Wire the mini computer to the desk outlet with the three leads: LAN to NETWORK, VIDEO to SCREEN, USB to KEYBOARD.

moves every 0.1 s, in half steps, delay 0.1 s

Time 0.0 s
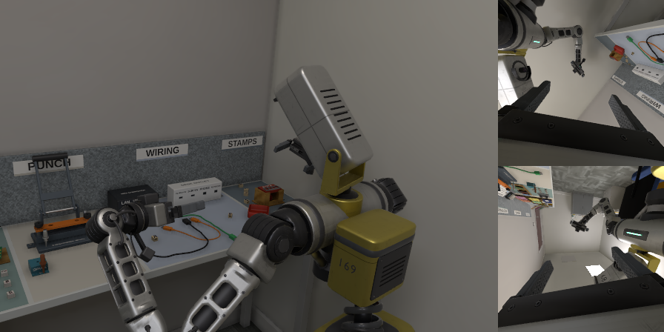C518 R540598573438507422576529442110e600653583 L470606489566507575428535560110e474652414

hold
R500496500 L500496500
R500486500e500486500 L500486500e500486500
R500474500e502472499 L500474500e502472499
R500464500e502462499 L500464500e500462500
R500454500e500456503 L500454500e497458500
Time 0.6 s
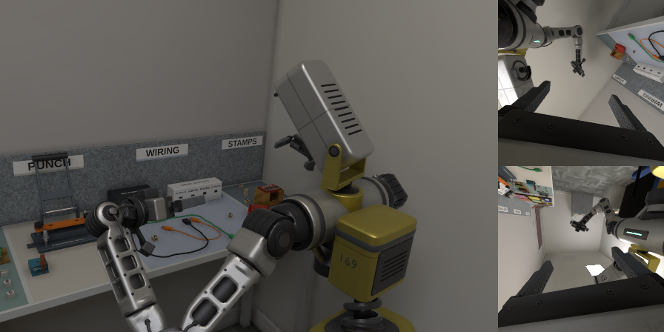C518 R540594573438507422576529442110e600649583 L470602489566507575428535560110e474648414

R500450500e496454505 L500450500e494454499
R500456500e497458502 L500456500e497458500
R500460500e500460500 L500460500e500462500
R500460500e500460500 L500460500e501462502
R500460500e500460500 L500460500e500460500
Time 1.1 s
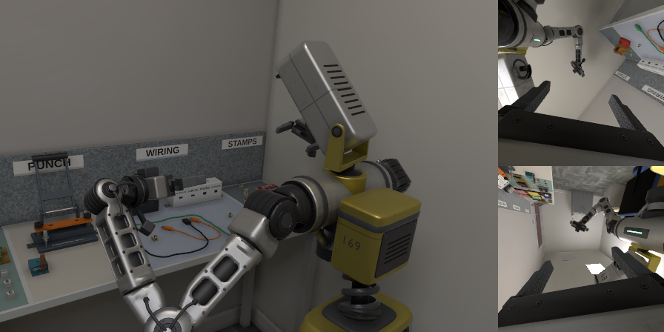C518 R540581573438507422576529442110e600637583 L470589489566507575428535560110e473636413

R500460500e500460500 L500460500e500460500
R500460500e500460500 L500460500e500460500
R500462500e502462499 L500462500e501462502
R500462500e500462500 L500462500e500462500
R500464500e500464500 L500464500e502462499
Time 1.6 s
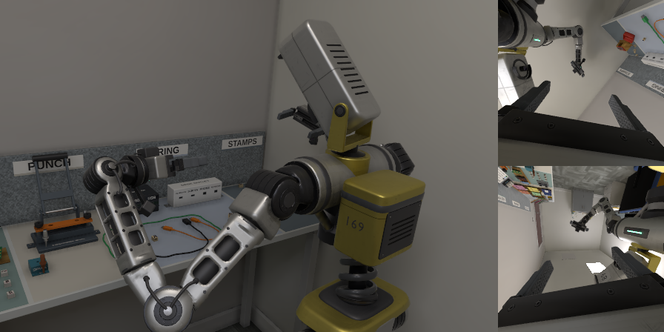C518 R540570573438507422576529442110e600626584 L470578489566507575428535560110e473625414

R500464500e500462500 L500464500e502462499
R500462500e502462499 L500462500e501462502
R500468500e502464496 L500468500e504464502
R500478500e502474493 L500478500e507472499
hold
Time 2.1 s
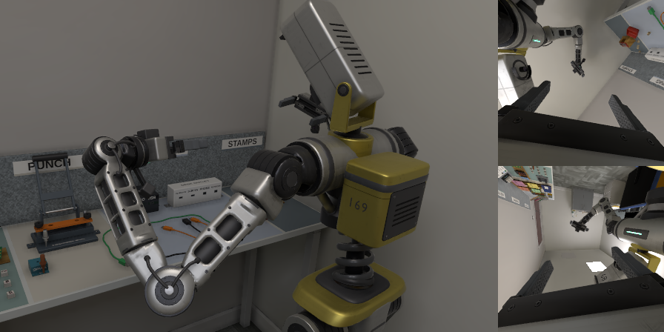C518 R540561573438507422576529442110e600616583 L470568489566507575428535560110e474615414

hold
hold
hold
hold
B500500501
B501500507
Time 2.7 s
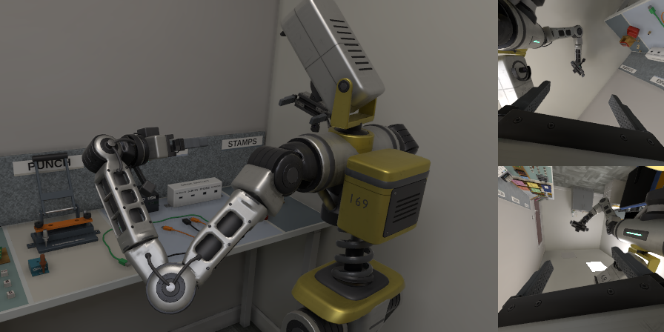C518 R540560573438507422576529442110e600615583 L470568489566507575428535560110e474613414

B502500518
B503500531
L499500498 B503500543
R497500500 B504500554
L501500497 B505500562
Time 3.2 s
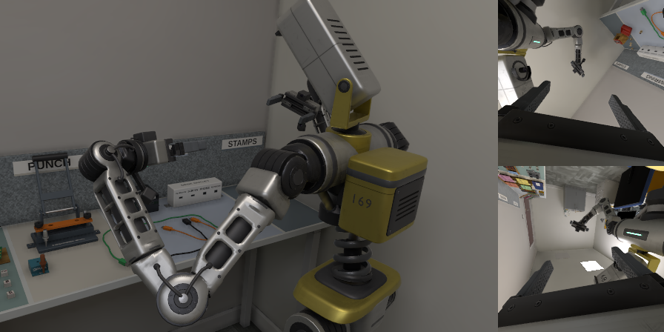C518 R529560570447507416582529451110e590615586 L469568479558507581422535552110e480613406

B506501568
B507501572
B507500575
B506500574
B506501571
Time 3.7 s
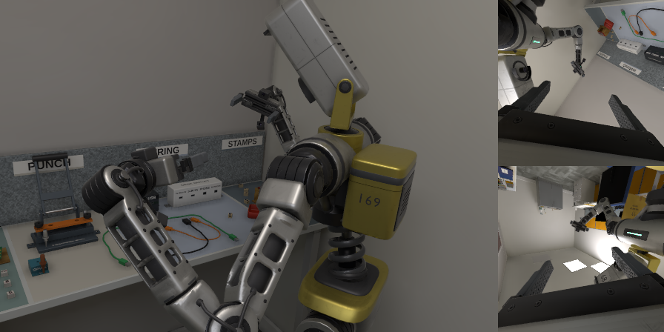C518 R503560558472507404592529475110e559614590 L470568454533507594411535529110e500613388

B505501565
B505500558
B504500549
B503500538
B502500526
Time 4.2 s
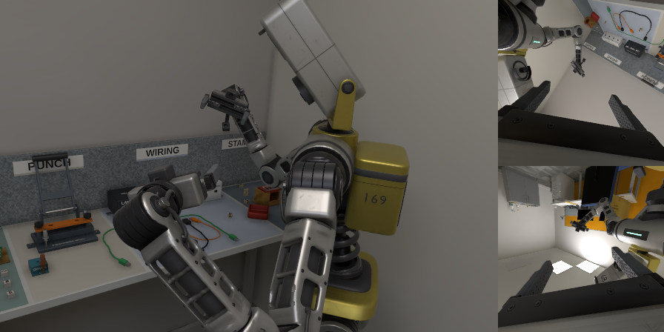C518 R485560543494507400596529496110e531614586 L477568434511507599407535508110e521613376

L500500502 B501500513
R502500502 B505500503
B515500498
L496500502 B529500497
R494502502 B542500497
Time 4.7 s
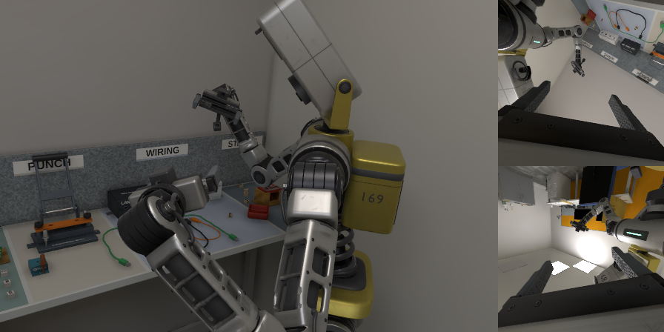C518 R480560542497507400596530499110e523615586 L474568433508507599407535505110e523613375

B551500496
B557500495
B559499495
B557499496
B552500496
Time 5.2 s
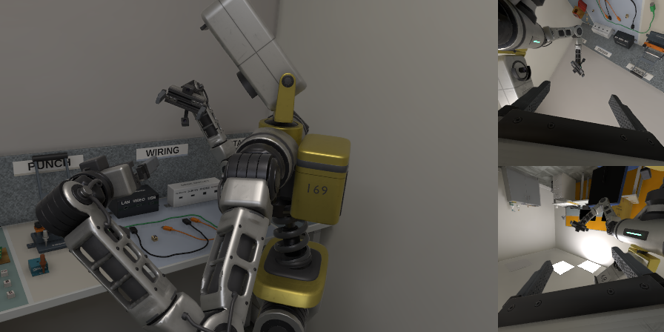C518 R451560551495507400596529498110e497615593 L444568441510507599407535507110e494613382

B543500497
B530500498
B516500498
B505500497
L504498498 B501500490
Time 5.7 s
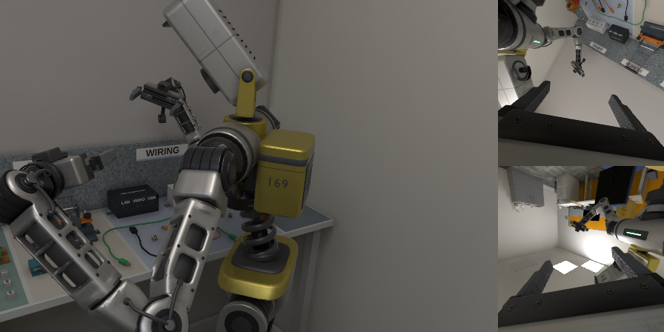C518 R434560556494507400596529497110e478614598 L426568447511507599407536508110e473613388

B502500479
B505500467
B508500457
R500500502 L500500502 B509500447
L498500502 B510499439
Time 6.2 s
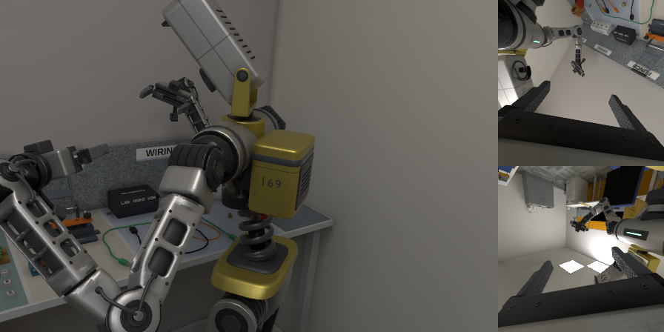C518 R440560565483507402595529486110e487615602 L419568457523507597408535519110e461613392

B512499432
L500500502 B512499428
B512499425
R502500499 B512499424
B513500425
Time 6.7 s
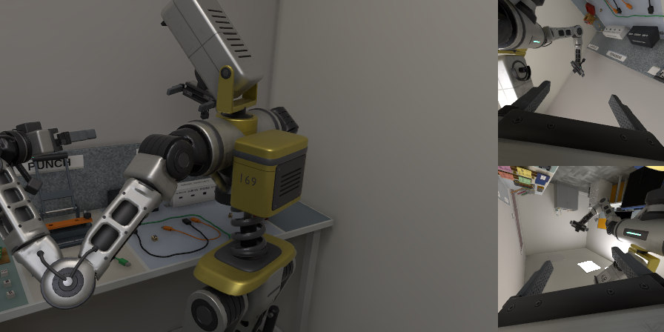C518 R455560584457507410587529461110e510614607 L406568487548507587417535543110e430613412

B512500428
B511499433
B510499439
B509499447
B507500456
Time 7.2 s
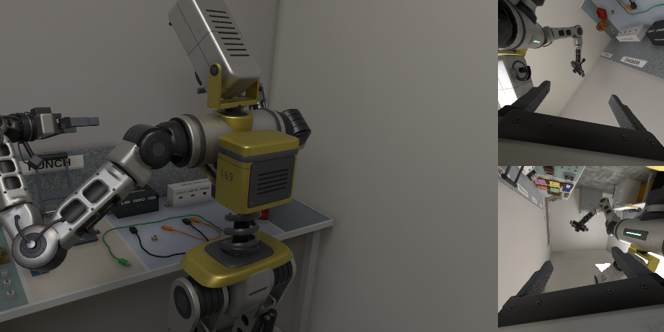C518 R475560599435507424574529439110e533615606 L402568517569507572431535563110e404613439

B505500466
L500500497 B503500477
R499500499 B502500490
L499500499
hold
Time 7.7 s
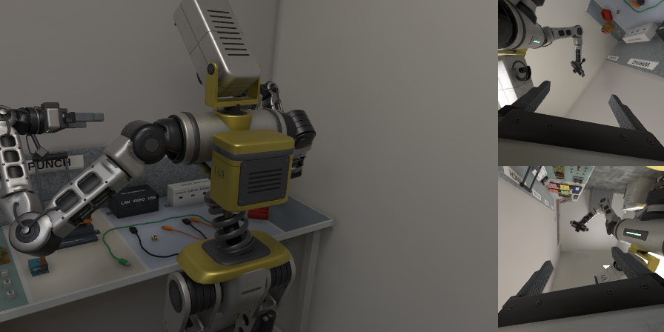C518 R482560602428507431568529433110e543615604 L402568528575507565437535569110e396613453

hold
hold
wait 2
E491512
E474534
E457557
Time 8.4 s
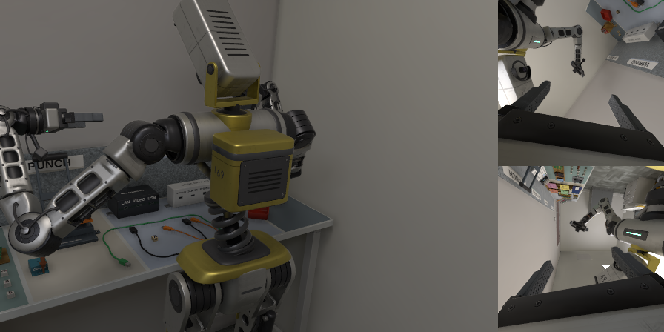C518 R482560602429507430568529433110e543615604 L402568527575507566437535569110e396613452

E453562
E465546
hold
hold
hold
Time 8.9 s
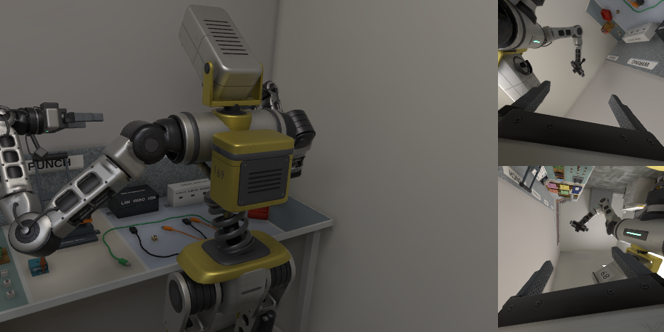C518 R482560602429507430568529433110e543615604 L402568527575507566437535569110e396613452

hold
hold
hold
R499504497500500493460 L504500505499498494460
R498510492501498484460 L510500514496494488460
R499516487501498469460e522474517 L515502524489488476460
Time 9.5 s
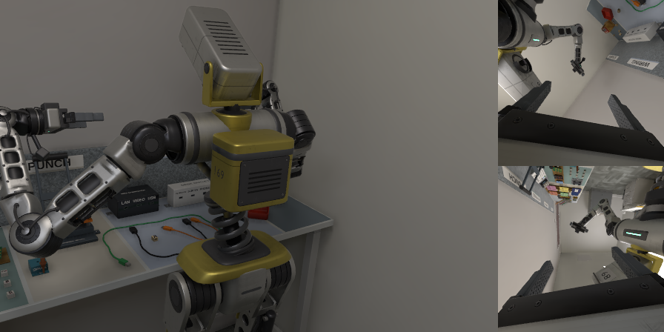C518 R482561602429510430569526433094e543614604 L403568528575505566437538568091e397614452

R498524482499498454466e543456525 L517506537485482464470
R500534478496502440500e545450526 L511510553480474454500
R501540477494506432500e534448524 L504514564476470444500
R502542475492508431500e538442522 L495524571474468440500
R504546476492512431500e533446519 L487534575475466439500
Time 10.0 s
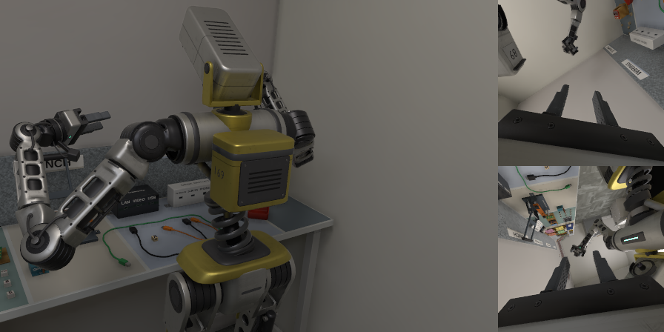C518 R481569596442541430572486432044e552603610 L405571542557491581448573545045e404618448

R505550477491518432500 L481544578475464439500
R504552479491522432500 L478558579475464439500
R504554476491524432500 L486578577477466443500
R504558476492526435500e502474508 L498592570478468445500
R504560479494526439500e507472507 L514600549479472458500
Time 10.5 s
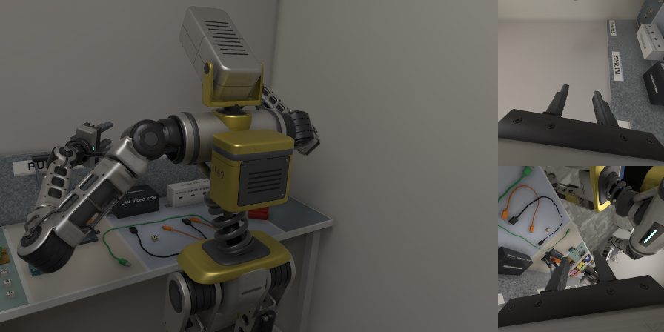C518 R482584589465567434534443425044e557593614 L402587563522488597489598514045e406614443

R505562482496526443500 L528600530479480470500
R505568482499528442500 L532608509471484482500e420404513
R506578480501532439500 L525618487462484492500e424404522
R509590482507534438500 L513624465450484504500e435406527
R514598485510534440500 L499620447439486513500
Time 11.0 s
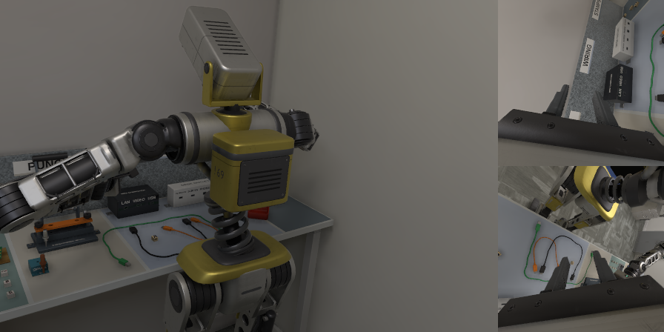C518 R484604584490579439477439424044e556590615 L409617567503513599509599487045e389594444

R518600488514534445500 L491610437433492516500
R520600491517532451500e492510497 L493598436432498513500
R522596495518526457500e494500501 L503586440435506508500
R524590499518520464500e496506500 L511574445441514503500
R524586499520518470500 L518566450444520498500
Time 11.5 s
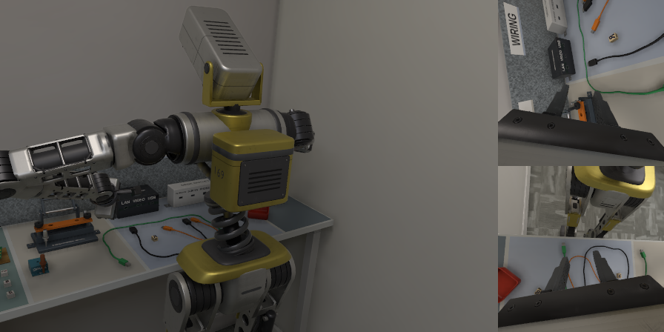C518 R490631581515586451433472431044e553592615 L408644550496567574498574433045e381580449

R527590498519516474500 L524562456444524490500
R529594502520512480500 L529560459446530484500
R527592503520506484500 L530554460448536478500
R522586500517502492500 L529548462446540473500
R513570499512498500500 L524538466448542466500
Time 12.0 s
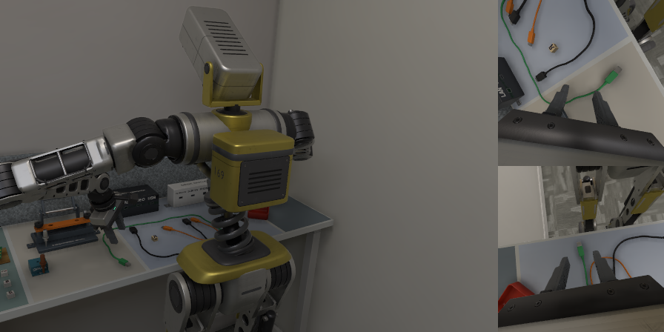C518 R497656581528589465423499436044e552599612 L414660539521593530482534408045e380588455

R504546498507496504500 L519526467450540463500
R498524496 L511516469453536465500
R498508499501498503500 L504506472462530471500
L499500480471520479500
R500500500 L497500486480512487500
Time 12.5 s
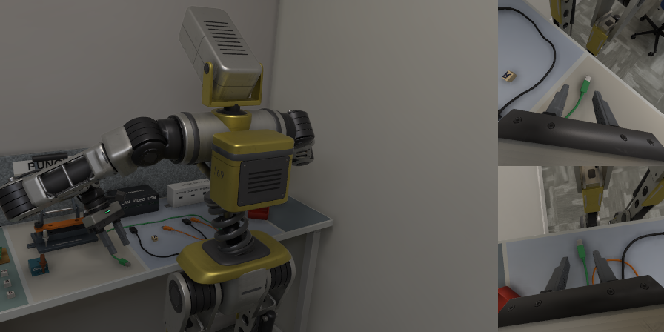C518 R498665581527591469424500435044e553603610 L417665531551584480457504410045e380602471

L497500493488508492500
Le497496508
hold
hold
hold
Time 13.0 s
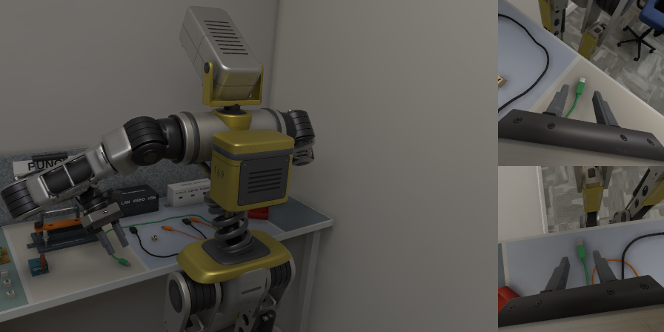C518 R498665581526591469424500435044e553603610 L417665529553579471452500412045e380603476

R501510498500502500491 L501512498500504500490
R505522496 L505522496500510500500
R507532493500504500500 L508532495500512500500
R507538493 L508536495500510500500
R506532494 L508530495500506500500
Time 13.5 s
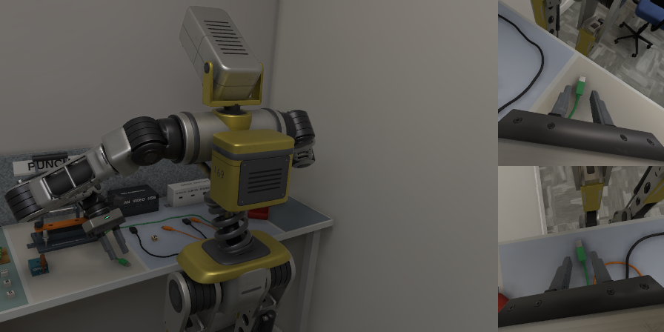C518 R499671580526591469423500437035e554604609 L418670529551579467447500415035e381606477

R502522497 L507522497
R501510498
hold
R501504498500500500465 L500506500500500500465
hold
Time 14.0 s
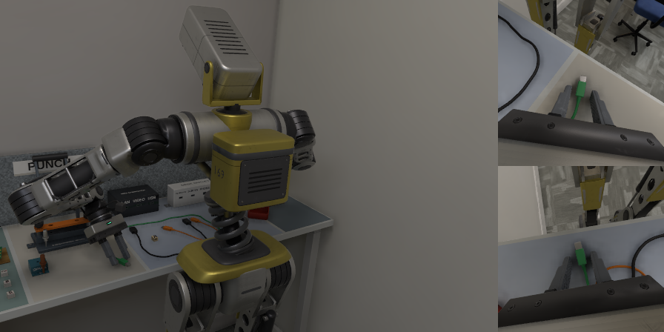C518 R499674579526591469423500437035e554606608 L419674528551579467445500416030e383608478

hold
hold
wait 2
R500486500 L503486499
R497466505502496501500 L502464504
R491452525506474506500 L498436522
